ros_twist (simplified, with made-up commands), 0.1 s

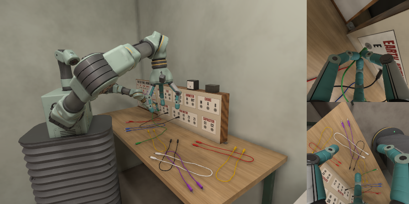R 443 -341 1151, 5 -5 -100, -74 67 -7, 96, tips 0 -56 147, 49 28 147, -49 28 147. L 591 421 899, 65 20 -73, 70 22 68, 7, tips 0 18 147, 8 0 142, -8 1 142. Base. Camera 258 -975 1330, 21 95 -24, 97 -23 -6

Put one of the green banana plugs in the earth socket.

right_twist: {linear: {x: -0.003, y: -0.004, z: 0.000}, angular: {x: 0.00, y: 0.00, z: 0.00}}
right_gripper: {position: 0.096}
right_thumb: {thumb_x: 0.000, thumb_y: 0.000, thumb_z: 0.000}
right_index: {index_x: 0.000, index_y: 0.000, index_z: 0.000}
right_middle: {middle_x: 0.000, middle_y: 0.000, middle_z: 0.000}
left_twist: {linear: {x: 0.031, y: 0.009, z: 0.011}, angular: {x: 0.00, y: 0.00, z: 0.00}}
left_gripper: {position: 0.005}
left_thumb: {thumb_x: 0.000, thumb_y: 0.000, thumb_z: 0.000}
left_index: {index_x: 0.000, index_y: 0.000, index_z: 0.000}
left_middle: {middle_x: 0.000, middle_y: 0.000, middle_z: 0.000}
cmd_vel: {linear: {x: 0.000, y: 0.000}, angular: {z: 0.00}}
